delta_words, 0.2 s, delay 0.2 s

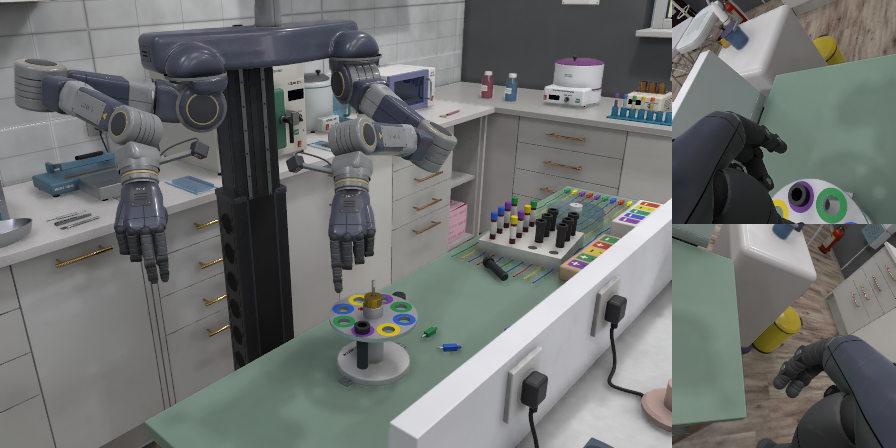R -302 431 894, 0 100 0, 23 0 -97, 45, tips 15 17 124, 24 77 125, 7 77 126, -10 40 66, -21 39 60. L 1 468 937, 0 100 0, 7 0 100, 48, tips 15 -4 127, 20 -95 127, 5 -38 85, -10 -41 63, -21 -39 57. Base. Camera 677, -1 38 93, 100 2 0

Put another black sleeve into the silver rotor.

R right 0 tipaway 0 open 1t500500500m500500500r500500500l500500500 L right 0 open 23t501514497i496492498m501495490r500500503l500501502 B500500500
